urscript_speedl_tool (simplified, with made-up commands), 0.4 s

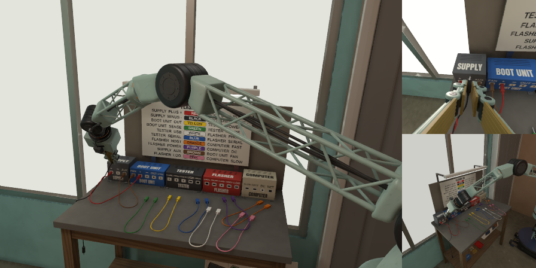R -400 538 1349, -1 74 68, 97 17 -16, 11. Camera 694, 1 28 96, 100 -4 0

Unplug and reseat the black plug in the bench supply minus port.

speedl(in_tool([0.085, -0.001, -0.148, -0.09, 0.27, -0.11]), a=5)
rq_move(255)
